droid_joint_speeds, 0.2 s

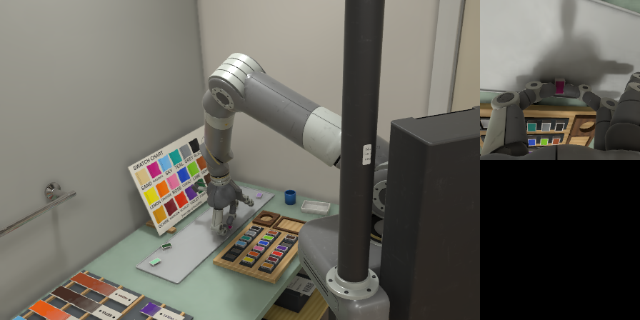R joints -46 59 -31 92 26 42 29, 623 221 15, 8 -7 -99, 75 -65 11, 12, tips 0 -19 159, 30 124 157, 0 16 161, -30 124 157. Torso joints 772. Base. Camera -659 500 843, 88 -23 -41, -28 -96 -6

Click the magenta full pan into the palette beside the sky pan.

[0.00, 0.00, 0.00, 0.00, 0.00, 0.00, 0.00, 0.95, 0.000, -0.006, -0.004, 0.000, -0.017, 0.012, 0.000, -0.004, -0.012, 0.000, -0.026, 0.023, 0.000, 0.000, 0.000, 0.00]
